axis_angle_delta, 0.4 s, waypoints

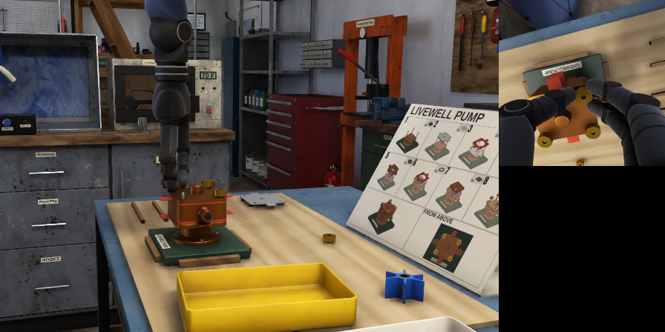R 529 68 134, 0 0 -100, 46 89 0, 14, tips 0 -19 176, 15 15 178, -15 18 178. Base. Camera 152 -927 331, 47 87 -16, 88 -47 1

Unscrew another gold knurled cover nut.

position: 0.2 -0.1 0.0; rotation: 0.00 0.00 1.00 44.9; gripper: 0.0; thumb: 0.0 0.8 -0.3; index: 0.0 -0.4 -0.2; middle: 0.0 -0.6 -0.2
base: 0.0 0.0 0.0
